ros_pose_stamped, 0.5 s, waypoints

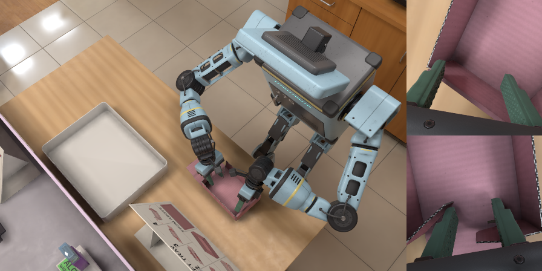R 463 -70 29, -1 34 -94, 100 2 0, 42. L 469 84 54, 39 0 -92, -90 -22 -38, 69. Base. Camera 916 399 1519, -32 -38 -87, -72 69 -3
right_pose: {position: {x: 0.4632, y: -0.0697, z: 0.0289}, orientation: {x: -0.688, y: -0.704, z: -0.120, w: 0.125}}
right_gripper: {position: 0.0422}
left_pose: {position: {x: 0.4688, y: 0.0837, z: 0.0536}, orientation: {x: -0.764, y: 0.614, z: -0.154, w: 0.123}}
left_gripper: {position: 0.0686}
base: {forward: 0.0000, left: 0.0000, turn_left: 0.000}

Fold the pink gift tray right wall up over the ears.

right_pose: {position: {x: 0.4688, y: -0.1098, z: 0.0928}, orientation: {x: -0.698, y: -0.701, z: -0.128, w: 0.064}}
right_gripper: {position: 0.0522}
left_pose: {position: {x: 0.4624, y: 0.0681, z: 0.0533}, orientation: {x: -0.861, y: 0.490, z: -0.129, w: 0.047}}
left_gripper: {position: 0.0000}
base: {forward: 0.0001, left: 0.0000, turn_left: 0.000}
